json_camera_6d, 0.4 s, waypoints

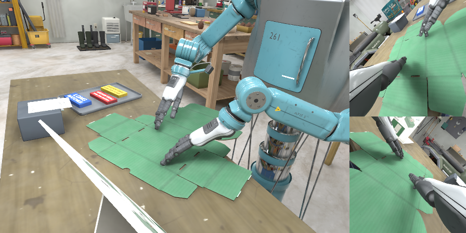R 3 -1 833, 9 85 52, -65 45 -62, 19, tips 55 104 75, 27 143 97, 9 132 119. L 80 120 651, 7 85 52, 99 -10 3, 31, tips 56 -104 74, 27 -143 97, 3 -156 98. Base. Camera 404, 6 -89 -46
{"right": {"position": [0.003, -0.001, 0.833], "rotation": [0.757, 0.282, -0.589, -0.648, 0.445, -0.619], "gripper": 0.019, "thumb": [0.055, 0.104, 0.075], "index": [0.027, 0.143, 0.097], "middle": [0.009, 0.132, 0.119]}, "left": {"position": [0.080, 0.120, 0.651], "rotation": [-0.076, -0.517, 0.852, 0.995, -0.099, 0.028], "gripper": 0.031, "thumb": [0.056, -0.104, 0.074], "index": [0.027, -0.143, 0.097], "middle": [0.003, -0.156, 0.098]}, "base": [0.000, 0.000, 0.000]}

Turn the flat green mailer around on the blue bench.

{"right": {"position": [-0.003, 0.022, 0.843], "rotation": [0.761, 0.280, -0.586, -0.640, 0.472, -0.606], "gripper": 0.028, "thumb": [0.055, 0.104, 0.075], "index": [0.027, 0.143, 0.097], "middle": [0.004, 0.151, 0.105]}, "left": {"position": [0.083, 0.125, 0.657], "rotation": [-0.060, -0.524, 0.850, 0.991, -0.134, -0.013], "gripper": 0.016, "thumb": [0.056, -0.104, 0.074], "index": [0.027, -0.143, 0.097], "middle": [0.010, -0.145, 0.110]}, "base": [0.000, 0.000, 0.000]}
